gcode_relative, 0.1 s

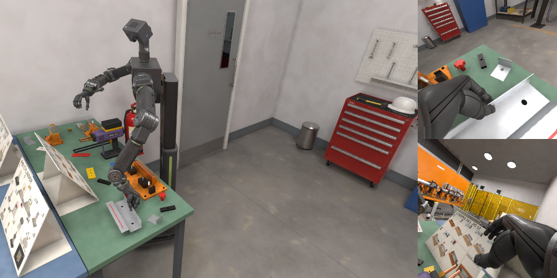R 422 51 339, 1 63 -78, 56 64 52, 40, tips 13 13 105, 18 66 106, 4 66 105, -10 66 102, -23 68 91. L 163 652 44, 14 44 -89, 93 24 27, 0, tips 12 -33 105, 18 -44 106, 3 -44 104, -11 -43 103, -23 -40 92. Base. Camera 150 1645 1009, -29 -83 -49, -96 27 10

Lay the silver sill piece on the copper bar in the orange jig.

T1 G91 G1 X-0.2 Y-0.4 Z0.1 A0.0 B0.0 C0.0 S39.6
T2 G91 G1 X-0.9 Y0.1 Z9.0
